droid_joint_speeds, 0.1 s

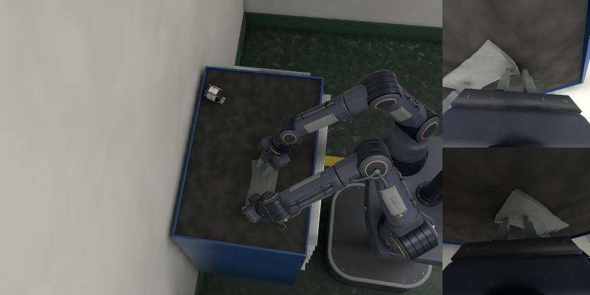R joints -42 43 -30 93 26 30 -44, 558 8 17, 36 33 -87, -67 74 1, 29. L joints 129 -57 106 95 68 49 -88, 585 152 22, 44 -19 -88, 64 75 15, 26. Torso joints 517. Camera 471 589 1667, 14 -36 -92, -98 -16 -8

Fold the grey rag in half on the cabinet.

[0.00, 0.00, 0.00, 0.00, 0.00, 0.00, 0.00, 0.73, 0.04, 0.02, 0.01, -0.01, -0.01, 0.00, -0.03, 0.77, 0.000]
